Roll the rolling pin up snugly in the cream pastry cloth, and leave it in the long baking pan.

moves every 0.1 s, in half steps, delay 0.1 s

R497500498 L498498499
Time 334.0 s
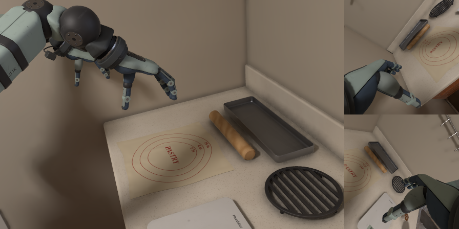C528 R479569406500600500594500535081t513490603i518589604m503590605r489590602e410541353 L424588492500600501406500465081t513510603i518411604m503411605r489410602e360535430

B504498495
R498498499 B515492485
B527485473
B533481467
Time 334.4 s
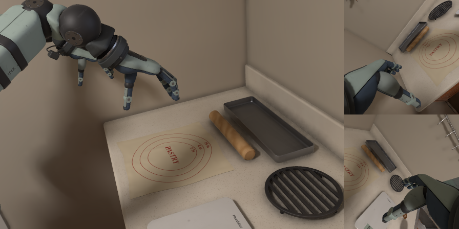C528 R482568402501600500595499532081t513490603i518589604m503590605r489590602e413541351 L430587489500600500405500468081t513510603i518411604m503411605r489410602e364535430

B530483470
B519489481
hold
hold
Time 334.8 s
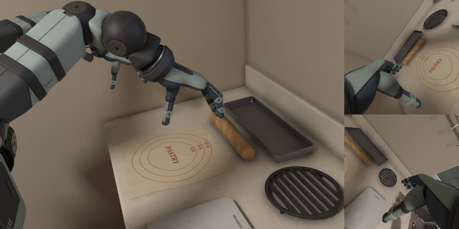C528 R500570386499600500597501525081t513490603i518589604m503590605r489590602e423541342 L455588478498600501403499475081t513510603i518411604m503411605r489410602e382535424

hold
hold
L517506496
hold
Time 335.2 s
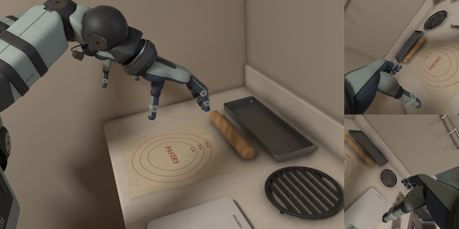C528 R495569389501600500597499525081t513490603i518589604m503590605r489590602e423541343 L450587480500600501403500475081t513510603i518411604m503411605r489410602e381535425

hold
hold
hold
hold
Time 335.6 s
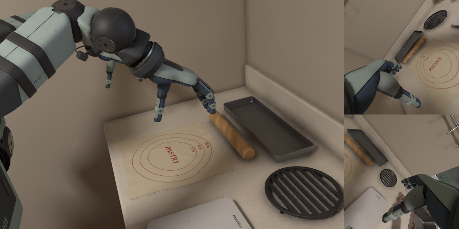C528 R496569388501600500597499525081t513490603i518589604m503590605r489590602e423541343 L451587479500600501403500475081t513510603i518411604m503411605r489410602e381535425

L504502500
L516506501502502501500
L536514504506504502500
L562524506510506504500e540512523
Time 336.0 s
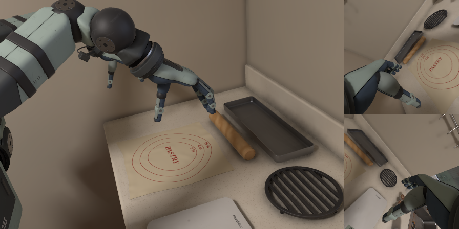C528 R497569388500600500597500525081t513490603i518589604m503590605r489590602e423541343 L454589480499600502403500476081t513510603i518411604m503411605r489410602e382535426

L591536506511508502500e553516536
L614548499513510499500e567526540
L632560489510510495500e577538542
L642568481508510491500e581550547
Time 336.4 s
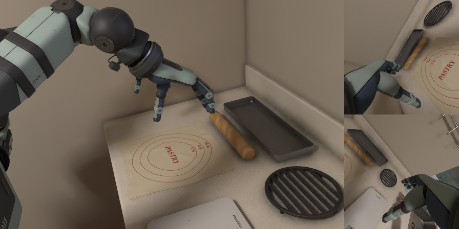C528 R497569388500600500597500525081t513490603i518589604m503590605r489590602e423541343 L476598481498599510402500483081t513510603i518411604m503411605r489410602e394539432

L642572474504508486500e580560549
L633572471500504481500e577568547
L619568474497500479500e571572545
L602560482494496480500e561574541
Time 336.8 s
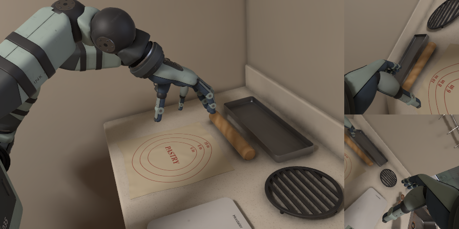C528 R497569388500600500597500525081t513490603i518589604m503590605r489590602e423541343 L507614476508599512401510488081t513510603i518411604m503410605r489410602e411552443

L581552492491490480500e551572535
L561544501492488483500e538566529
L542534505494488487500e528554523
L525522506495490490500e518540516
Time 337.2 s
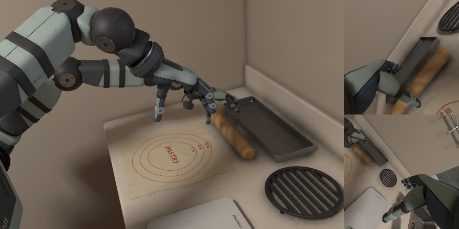C528 R497569388500600500597500525081t513490603i518589604m503590605r489590602e423541342 L525625475520598507404521480081t513510603i518411604m503410605r489410602e422566451

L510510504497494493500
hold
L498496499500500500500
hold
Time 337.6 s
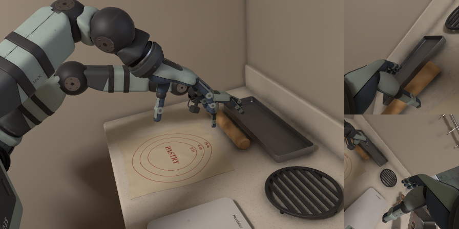C528 R497569388500600500597500525081t513490603i518589604m503590605r489590602e423541343 L527628475524597506406524476081t513510603i518411604m503410605r489410602e424570453

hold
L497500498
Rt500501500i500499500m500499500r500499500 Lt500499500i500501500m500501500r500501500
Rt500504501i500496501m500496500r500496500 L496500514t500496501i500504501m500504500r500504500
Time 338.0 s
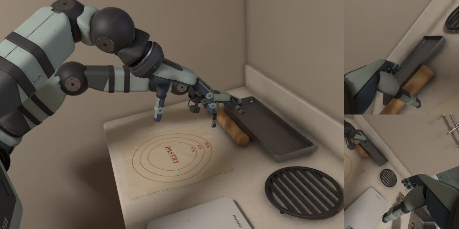C528 R497569388500600500597500525081t513490603i518589604m503590605r489590602e423541343 L527628475523597506406524476081t513510603i518411604m503411605r489410602e424571453

Rt500507501i500493501m500493500r500493500 L495504535t500493501i500507501m500508500r500508500
Rt500509501i500491501m500490500r500491500 L492508554500502500500t500492501i500507501m500510500r500510500
Rt500510500i500490500m500489500r500490500 L492510568t500494500i500506500m500506500r500505500
Rt500511500i500490500m500489500r500489500 L493518567t500495500i500504500m500505500r500505500
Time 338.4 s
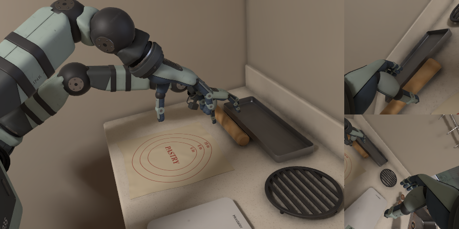C528 R497569388500600500597500525070t513498605i518580606m503581605r490581602e423541343 L527629484523597506406524477071t513502605i518419606m503420605r490419602e424573457

Rt500511500i500490500m500489500r500489500 L497530553500502500500t500495500i500504500m500504500r500504500
Rt500511500i500489500m500489500r500489500 L501536532t500494500m500502500
Rt500511500i500489500m500489500r500489500 L503540514t500499500i500499500r500501500
Rt500511500i500489500m500489500r500489500 L503536502i500501500
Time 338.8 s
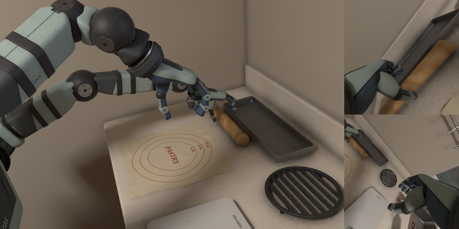C528 R497569388500600500597500525043t513511605i518566606m503567605r490567602e423541343 L527636494523597505405524478060t513496605i518423606m503423605r490423602e425581464

Rt500509500i500495500m500495500r500495500 L503530499t500501500m500501500r500501500
Rt500503500i500496500m500495500r500495500 L501518498
Rt500499500m500499500
Rt501508498i500493498m500496499r500498500 L497512498
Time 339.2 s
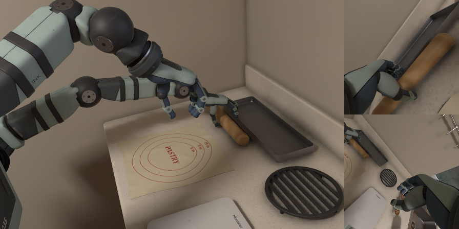C528 R496569388501600500597499525026t513520605i518558606m503558605r490558602e423541343 L528641495524597506406525478061t513497605i518424606m503424605r490424602e426587465

Rt500502500i500499500m500499500
Rt500506499i500497500m500498500 Lt500499500m500501501r500501500
Rt499498501i500502501m500501501 Lt500496500i500503500m500504501r500504500
Rm500501500 Lt500493500i500507500m500508501r500508500
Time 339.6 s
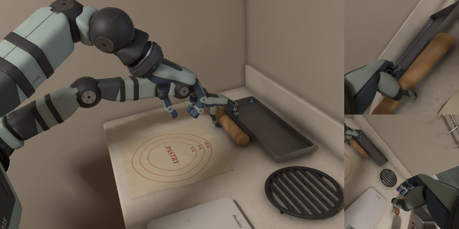C528 R497569388500600500597500525019t513524604i518555605m503556605r490558602e423541343 L528641495525597506406525478060t513497605i518424606m503424604r490425602e426587465

Ri500502500 Lt500490500i500510500m500511501r500510500
Lt500489500i500511500m500512501r500511500
Lt500489500i500511500m500512500r500511500
Lt500503500i500511500m500512500
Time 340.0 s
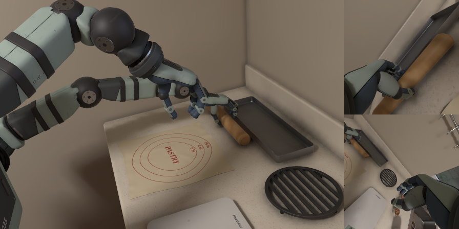C528 R497569388500600500597500525023t512522605i518557605m503557605r490558602e423541343 L529640495525597506406526478043t513487605i518435606m503427606r490437602e426587465

Li500500499m500512500r500501500
Li500500499m500509499r500499500
Lm500506500
Li500499500m500503500r500499500
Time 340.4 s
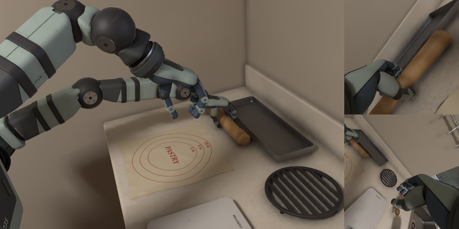C528 R497569388500600500597500525023t512522605i518557605m503557605r490558602e423541343 L529643495523597505405524478040t513491605i518437605m503440605r490439602e426588465

Lt500491499i500504500m500502499r500502500
Lt501481497i500509498m500504498r500503499
Lt502473494i500514497m500507497r500504499
Lm500508497r500504499
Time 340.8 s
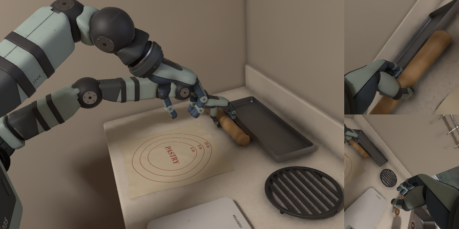C528 R497569388500600500597500525023t512522605i518557605m503557605r490558602e423541343 L528643495523597505405524478035t513487604i518440605m503441605r490440602e426588465

R489512502 L495478497t501474494i499514497m501511497
R479530508 L490454494
R470546514 L473440483
R463556517 L452440467499500502500
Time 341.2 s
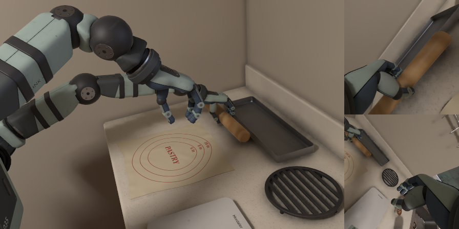C528 R494574390500600500597500525023t512522605i518557605m503557605r490558602e423541340 L527637494523597505405524478034t513487604i517440605m504442605r489442602e425584465

R458562521 L435458456500502504500
R457566523 L423482449500502507500
R459570524 L419498444499502509500
R459570524 L419502444497502508500
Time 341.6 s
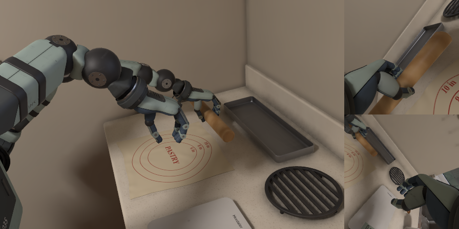C528 R486588395501600500597499525023t512522605i518557605m503557605r490558602e425542333 L513630485520598505405521478034t513487604i517441605m504442605r489442602e417564460

R458570525 L419502444498502506500
R458570525 L419500444498502506500
R457570523500498500500 L418500446497502508500
R457568523 L420502447499500509500
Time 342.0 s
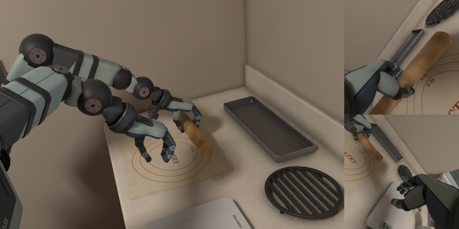C528 R476606402501600500597499525023t512522605i518557605m503557605r490558602e429545334 L493631472515599503403515479034t513487604i517441605m504442605r489442602e404548452

R459566524e523516527 L422502448499500509500
R463560521 L427502451498502506500
R470550517 L439500459498502506500
R474540514 L450500466
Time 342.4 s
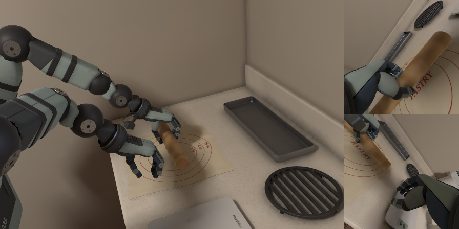C528 R469618406501600500597500526023t512522605i518557605m503557605r490558602e432547338 L479632462511599502403511479034t513487604i517441605m504442605r489442602e397542447

R485524509 L469498478
L487498491499500502500
hold
hold
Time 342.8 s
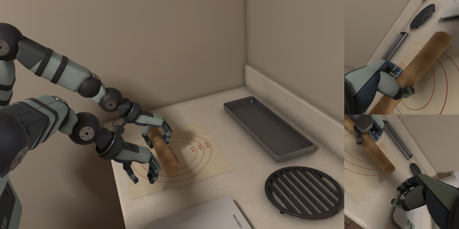C528 R467623408501600500597499526023t512522605i518557605m503557605r490558602e433548342 L473632459509600502403509479034t513487604i517441605m504442605r489442602e393539443

hold
R497498498
R495498497
R495496497 L498494496
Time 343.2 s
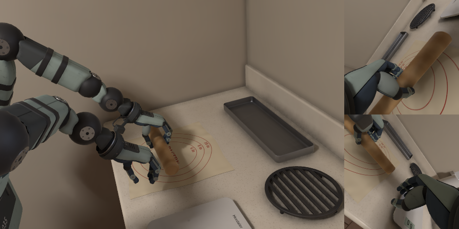C528 R467623408500600500597500526023t512522605i518557605m503557605r490558602e433548342 L473632459509600502403509479034t513487604i517441605m504442605r489442602e393539444

hold
R498498496
hold
hold
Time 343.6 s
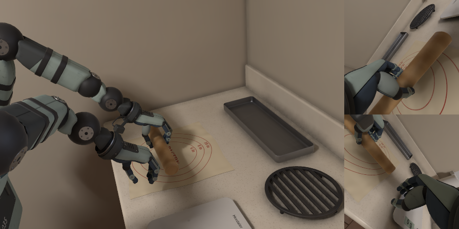C528 R466622408500600500597500526023t512522605i518557605m503557605r490558602e433548341 L473632459509600502403509479034t513487604i517441605m504442605r489442602e393539443

L492508505500506500500
L486520510500510500500
L487528509
L493530503500502500500
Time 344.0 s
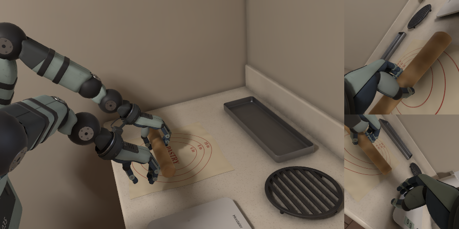C528 R466622407500600500597500526023t512522605i518557605m503557605r490558602e433548341 L472635460509600501402509484034t513487604i517441605m504442605r489442602e394540446

L498528499t500473493
L499522497
L498510496
hold
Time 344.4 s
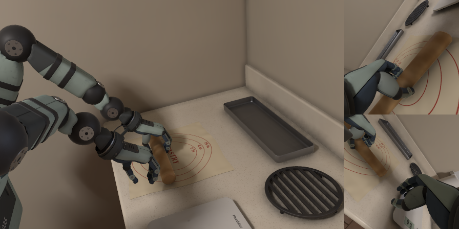C528 R466622408500600500597500526023t512522605i518557605m503557605r490558602e433548341 L472642460508600501402508484034t513487604i517441605m504442606r489442602e398542448

hold
hold
L498498499t500480496i500510498m500507498r500502500
Lt500493499i500504499m500502499r500501500
Lt500501500i500499500m500499500r500499500
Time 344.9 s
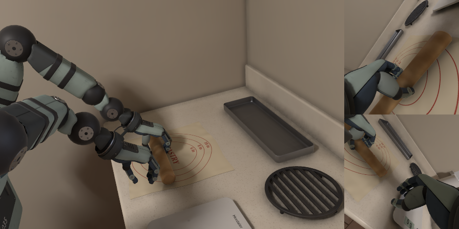C528 R466622408500600500597500526023t512522605i518557605m503557605r490558602e433548341 L471642460508600501402508484034t513487604i517440605m504442606r489441602e398542448

hold
Li500499500m500499500r500499500
Lt500500499i500499500m500499500r500499500
L498498499t500502500i500497500m500497500r500497500
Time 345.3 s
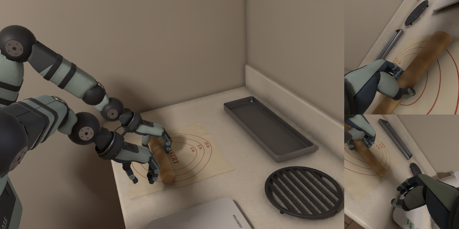C528 R466622408500600500597500526023t512522605i518557605m503557605r490558602e433548341 L471642460508600501402508484039t513490605i517439605m504440606r489440602e398542448

Lt500505500i500493500m500492499r500491500
Lt500505500i500492500m500490499r500490500
Lt500501500
Lt500499500m500497500
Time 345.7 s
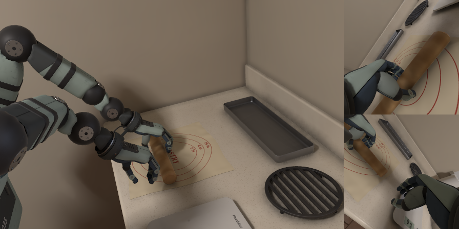C528 R466622408500600500597500526023t512522605i518557605m503557605r490558602e433548341 L472642460508600501402508484049t513494604i517432605m504433605r489433602e398542448

Lt500498500
R497500501 L498494499r500499500
R492506509 L498470499
R487512517 L494446501
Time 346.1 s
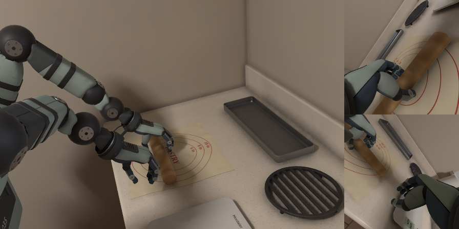C528 R466623408500600500597500526023t512522605i518557605m503557605r490558602e433548342 L472641460508600501402508484051t513493604i517430605m504429605r489429602e398542448

R482518524 L475442517502498501500
R481522530 L452452534501496503500
R479524537 L433478550498494506500
R479524537 L422502559498492506500
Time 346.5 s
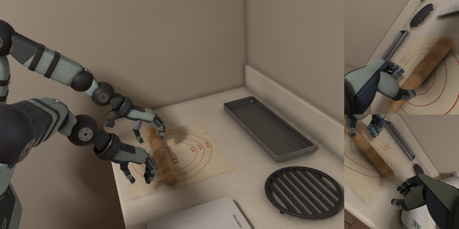C528 R463627414500600500597500526023t512522605i518557605m503557605r490558602e433549348 L465630465507600501402507482050t513492604i517430605m504429605r489429602e387537448

R481522533 L421514561498492506500
R483520527 L424516556500492507500
R486518522 L436512545500494507500e483498504
R488514516 L451508533500496504500e500498486
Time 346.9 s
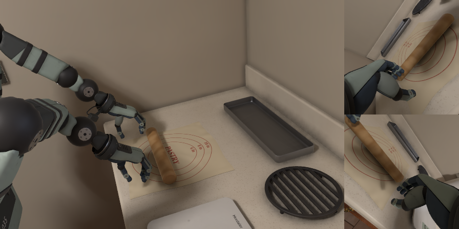C528 R458633422501600500597499526023t512522605i518557605m503557605r490558602e432552359 L446633480502600500403501476050t513492604i517430605m504429605r489429602e376535455

R494506506 L473502516e505498489
Le504500498
hold
R498500499
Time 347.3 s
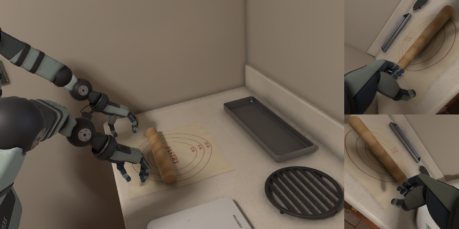C528 R458634423500600500597500526023t512522605i518557605m503557605r490558602e431552360 L443633482501600500403501475050t513492604i517430605m504429605r489429602e376535453

R497502498 L498500499t500497500i500502500m500502500r500502500
R497510498 L497512498t500494500i500505500m500505500r500505500e519504496
R498520496 L493522496500498500500t500491500i500509500m500508500r500509500e534506488
R498526496 L492526495t500489500i500510500m500510500r500510500e539508487
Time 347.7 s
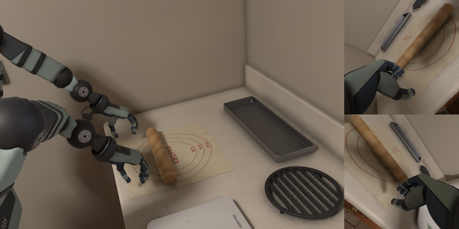C528 R457635423501600500597500526023t512522605i518557605m503557605r490558602e432553361 L442635482501600500403501475044t513489604i517433605m504433605r489432602e377535453

R498526496 L492526495t500497500i500501500m500501500r500505500e537510490
R497526498 L492524497t500490498i500505499m500503499r500505500e531510500
R497522498 L494520498t499500500i500503500m500502500r500502500e521508508
R497518498 L495518497t500498500i500504500m500505500r500503500e516508512
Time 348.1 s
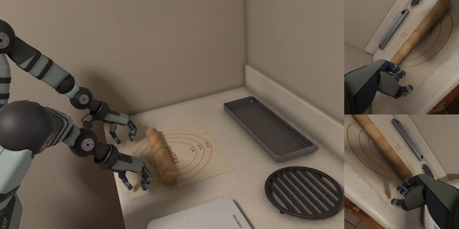C528 R457641423500600500597500526023t512522605i518557605m503557605r490558602e433556363 L441641482501600500403501474027t513479604i517440605m504438605r489441602e385537451

R497516498 L496516495i501500500m500500501
R499514497 L498514496t501489498i500505499m500502499
R499510497 L499512497t500501500i500501500m500501500
R498508496 Lt500499500r500501500
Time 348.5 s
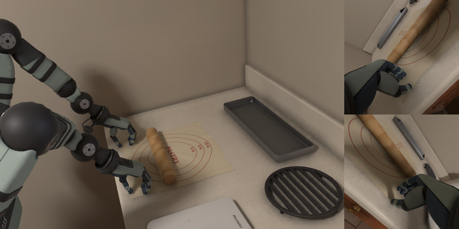C528 R457644423501600500597499526023t512522605i518557605m503557605r490558602e434557364 L441645481501600500403501474020t513475603i518444605m504441605r489443602e387538453

R499508497 Lt500493498i500504499m500504499r500505500
Rt500499500 Lt501485496i500508498m500506499
L498504499i500508498
Lt501494499i500505499r500502500
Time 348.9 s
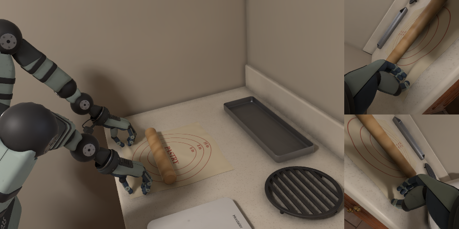C528 R457644423500600500597500526023t512522605i518557605m503557605r490558602e434557364 L441645481501600500403501474007t513467601i517449604m504446604r489447602e388539454

Lt500501501i500502500r500503500
R499506497t501500500m500500501 Lt500504502i500500501
R499504497i500501500 Lt499505502m500500501r500503500
Lt499505502i500499501
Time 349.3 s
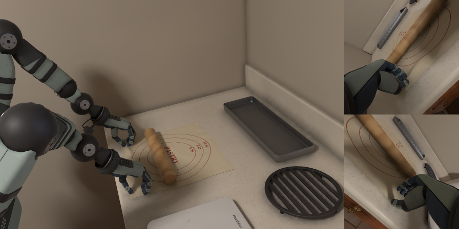C528 R457644423501600500597499526023t513521604i518557605m503556605r490558602e434558364 L441645481501600500403501474007t513468603i517450604m504448604r489451602e388539454

R498502496 Lt499504502r500502500
Lt500504501
Lm500501501
Lr500501500
Rm500501500
